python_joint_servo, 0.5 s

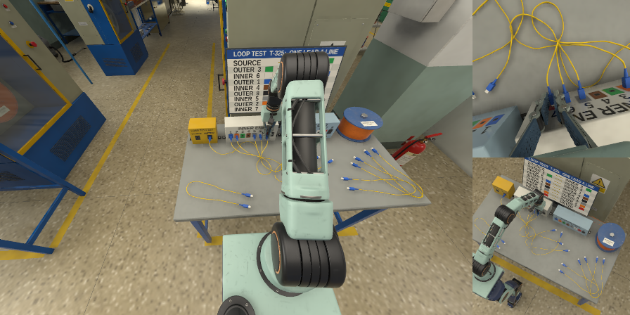R joints 5 53 -5 75 5 52 -11, 632 -78 71, 1 0 -100, -1 100 0, 12. Torso joints 422. Base. Camera -8 131 701, 61 -3 -79, -5 -100 0
arm.servo_j([0.081, 0.926, -0.079, 1.304, 0.081, 0.908, -0.192])
arm.gripper.move(0.012)
torso.move(0.422)
base.move(0.000, 0.000, 0.000)

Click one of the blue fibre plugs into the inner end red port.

arm.servo_j([0.081, 0.923, -0.077, 1.308, 0.083, 0.889, -0.194])
arm.gripper.move(0.000)
